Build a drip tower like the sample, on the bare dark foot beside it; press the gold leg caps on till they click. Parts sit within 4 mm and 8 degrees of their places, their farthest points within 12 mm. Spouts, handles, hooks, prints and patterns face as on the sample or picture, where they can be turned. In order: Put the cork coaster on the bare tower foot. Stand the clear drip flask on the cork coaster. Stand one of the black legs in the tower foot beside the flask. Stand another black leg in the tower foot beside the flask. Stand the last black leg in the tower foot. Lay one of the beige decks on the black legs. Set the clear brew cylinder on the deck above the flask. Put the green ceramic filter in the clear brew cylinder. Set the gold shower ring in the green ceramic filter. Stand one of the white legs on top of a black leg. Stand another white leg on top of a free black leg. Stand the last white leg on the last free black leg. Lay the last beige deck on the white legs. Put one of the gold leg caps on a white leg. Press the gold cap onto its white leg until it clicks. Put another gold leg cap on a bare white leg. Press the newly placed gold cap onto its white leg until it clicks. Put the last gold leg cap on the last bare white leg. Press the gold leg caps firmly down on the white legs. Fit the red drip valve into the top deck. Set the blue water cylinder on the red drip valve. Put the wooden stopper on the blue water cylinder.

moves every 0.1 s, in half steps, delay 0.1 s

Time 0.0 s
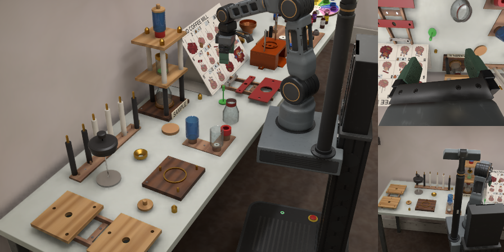C534 R532728715500600500471500404094e588650658

hold
R493506495500504500500
R483514489502508501500
R468530476502516501500
R451546462502526504500
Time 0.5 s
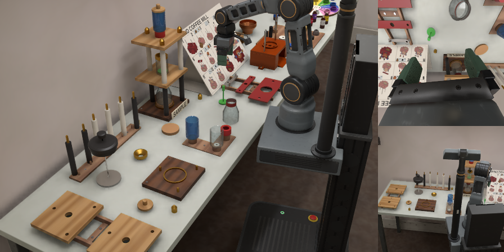C534 R530731713499600501466501406094e588650658

R441556455504532505500
R437558450505532503500
R437558450503532502500
R437556450502532504500
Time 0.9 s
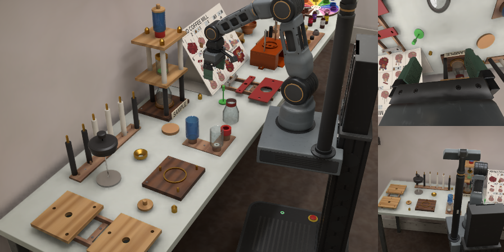C534 R517743703498600504445502416094e581651660

R434554448504532505500
R434552448504532505500
R431550448504530505500
R430548450504530505500
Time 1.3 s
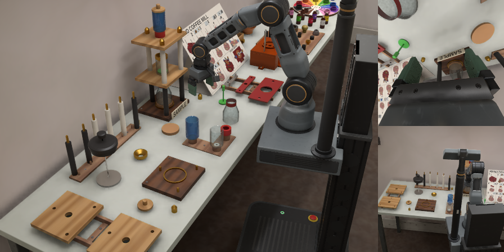C534 R502755692497600508426503432094e569655661

R430550450504530505500
R429550454504528505500
R428552456504528505500
R428554460504528505500
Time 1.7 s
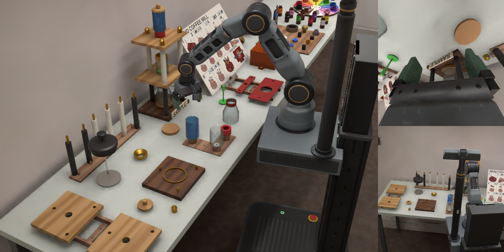C534 R487766681496599512413502450094e555663659

R432560468504526505500
R439568480504526505500
R456562490502522504500
R478546500501514503500
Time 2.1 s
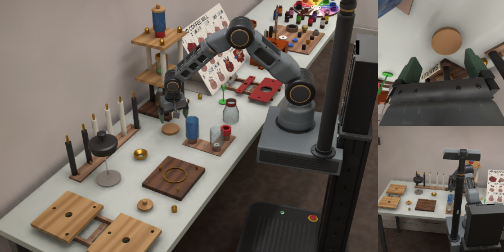C534 R473780675496599515405501469094e540675657

R492528504501508503500
hold
hold
hold
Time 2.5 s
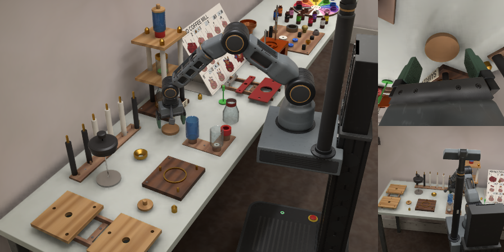C534 R471785675496599516403500474094e536680657

R500502500
R496514499
R493526500502498501500
R493528503
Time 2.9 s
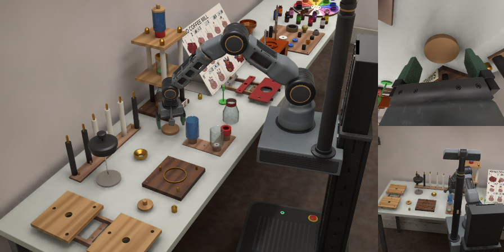C534 R470787675496599516403500474094e535681657

R498524503
R501512503
hold
hold
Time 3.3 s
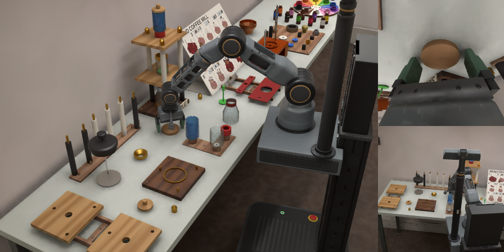C534 R470791676495598517404500473094e533684658

R500500500500500500476
hold
hold
hold
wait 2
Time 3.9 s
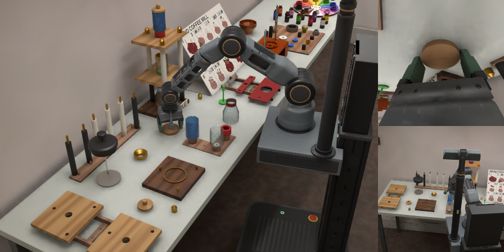C534 R470791676495598517404500473076e533684658

hold
hold
R500500500500500500495
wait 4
R500488500
R498474496500498500500
R492466476500492500500
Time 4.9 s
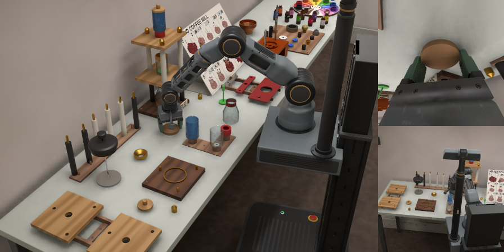C534 R470791676495598517404499473074e533683658

R487464452500484500500
R484464428500476500500
R484464414500474500500
R488468407500474500500
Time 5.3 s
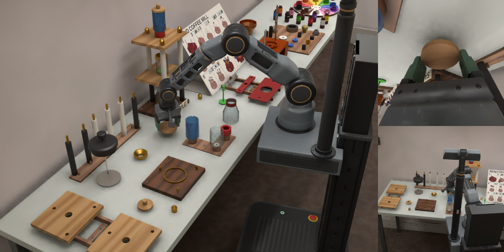C534 R467783666493598516407499462074e536679653

R493470403500474500500
R500472403500474500500
R506476402498476499500
R512480401498478499500
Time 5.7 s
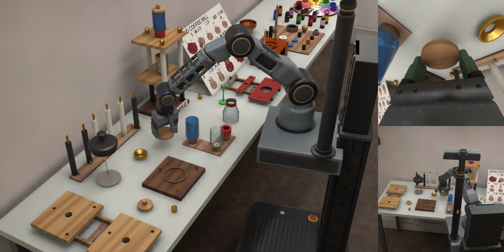C534 R465776645490598515417500445074e538676643

R515486404500480500500
R521492405500480500500
R525498403498482499500
R526506402498484499500
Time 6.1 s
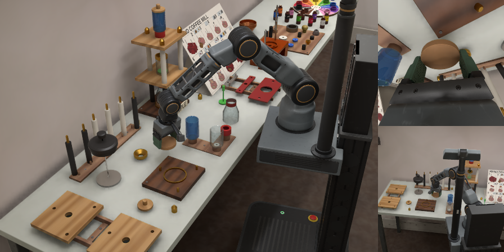C534 R468773623488598513427500432074e542674633

R525516406500486500500
R526528412500486500500
R523536424499488502500
R513538449497490501500
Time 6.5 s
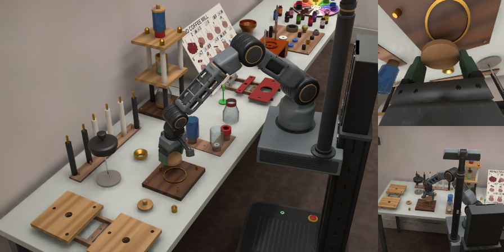C534 R474776602487598512435500424074e543677624

R507534476498494499500
R502520494
hold
hold
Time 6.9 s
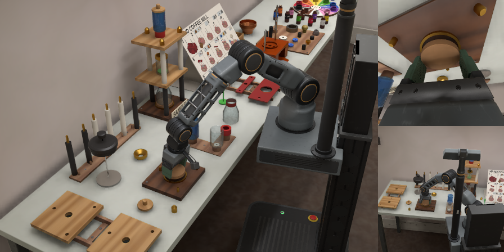C534 R476783594486599510439500421074e542680619

hold
hold
R500502500
R499504502
R499510502
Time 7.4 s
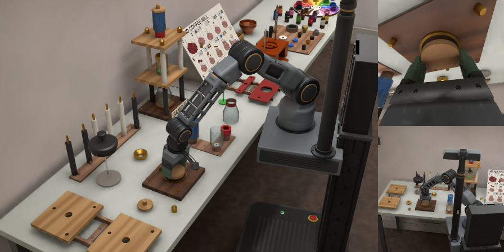C534 R476783594486599510439500421074e542681619

R500514500
R500514500
R500514500
hold
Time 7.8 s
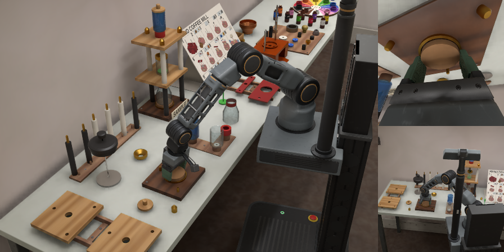C534 R476786594486599510439500421074e541682619

R500502500
hold
hold
R500500500500500500512
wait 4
